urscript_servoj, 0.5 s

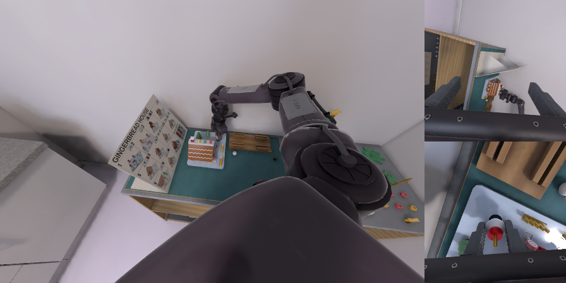R joints 82 52 -112 66 -62 6 31, 523 -416 57, 0 -1 -100, -97 25 0, 30. L joints 105 146 -86 122 -72 48 138, 262 439 365, 66 -56 -50, 45 -23 86, 110. Torso joints 858. Base. Head -38 52. Camera 113 -46 712, 48 -38 -79, -61 -79 0
servoj([1.4249, 0.9013, -1.9461, 1.1565, -1.0850, 0.1014, 0.5483]) # right
rq_move(185) # right
servoj([1.8313, 2.5445, -1.5000, 2.1342, -1.2570, 0.8352, 2.4080]) # left
rq_move(0) # left
set_torso([0.858])
set_base([0.000, 0.000, 0.0000])
set_head([-0.6617, 0.9075])

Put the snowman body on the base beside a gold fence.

servoj([1.4173, 0.8992, -1.9463, 1.1517, -1.0781, 0.1014, 0.5465]) # right
rq_move(255) # right
set_base([0.000, 0.000, -0.0002])
